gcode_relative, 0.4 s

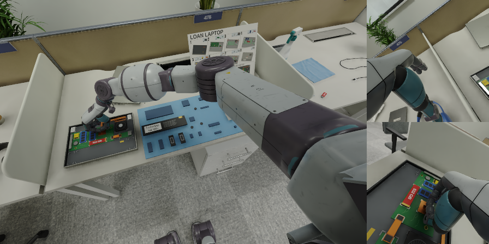R 653 272 764, -14 4 -99, -1 100 4, 0, tips 23 50 131, 28 65 134, 9 55 79. L 640 579 1021, 0 0 -100, -100 0 0, 119, tips 21 13 152, 30 -130 154, 6 -130 154. Base. Head -17 58. Camera 178 -20 1434, 51 -15 -85, -29 -96 0

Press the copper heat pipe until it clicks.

T1 G91 G1 X0.4 Y-0.3 Z9.3
